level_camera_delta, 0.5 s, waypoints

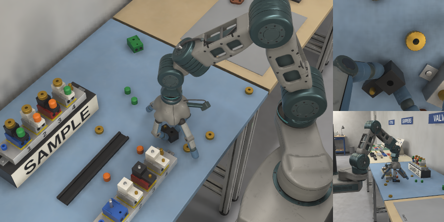R 10 1121 849, 0 100 0, -79 0 -62, 24, tips 0 -22 156, 111 0 148, 0 22 156, -111 0 148. Base. Camera 1149, 0 77 64, 100 0 0

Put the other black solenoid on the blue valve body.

R495427491500512500485t500513494i487500507m500481490r513500507 B500500500
